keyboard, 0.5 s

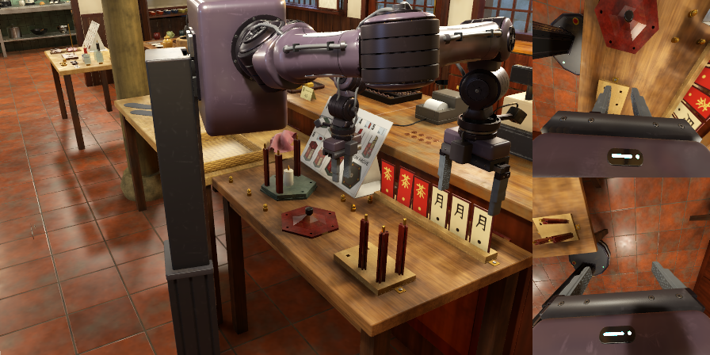R 363 428 834, 0 100 0, 45 0 -89, 110. L 200 603 1326, 0 100 0, 79 0 62, 36. Base. Camera 826, -1 41 91, 100 4 0

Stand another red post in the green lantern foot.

R> s1 L> d26 f4 s114 e6
